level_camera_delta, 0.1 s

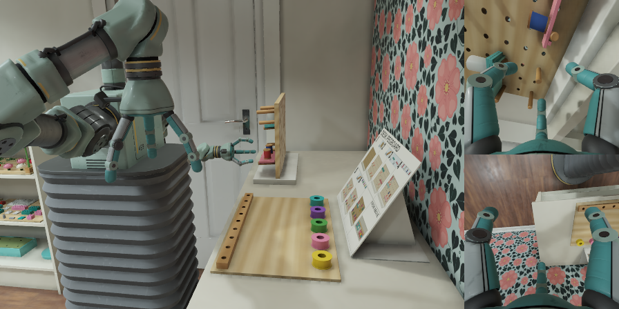R -149 178 620, 0 100 0, 72 0 70, 142, tips 0 -82 147, 71 41 147, -71 41 147. L 70 446 1671, 98 -2 -20, -13 69 -72, 87, tips 0 52 146, 45 -26 146, -45 -26 146. Base. Camera 530, -1 26 96, 100 5 0

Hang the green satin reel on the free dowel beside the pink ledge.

R500500499t500500500i500500500 L469493437518500496501t500500500i500500500m500500500 B500500500
